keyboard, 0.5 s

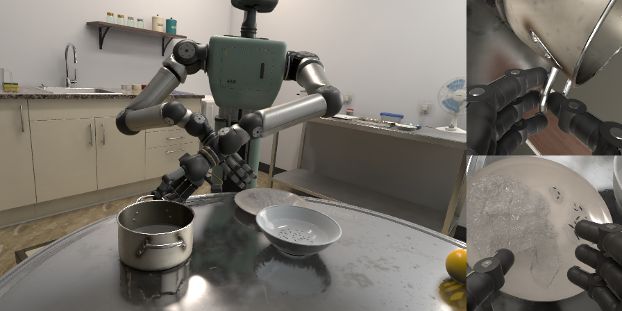R 67 316 913, 73 63 -27, -10 -30 -95, 53, tips 0 -36 145, 23 35 147, 0 35 147, -23 28 145. L -158 319 730, -67 58 -46, -17 -73 -66, 2, tips 0 11 145, 23 -6 147, 0 -9 148, -23 -3 144. Camera 1148, 2 26 97, 100 -8 0

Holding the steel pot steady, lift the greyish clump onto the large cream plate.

R> a50 r45 w18 z21 thumb 0 -5 0 index 0 6 0 middle 0 5 0 ring 0 6 0 L> d8 r8 w5 z32 thumb 0 16 1 index 0 -19 0 middle 0 -18 -1 ring 0 -21 2
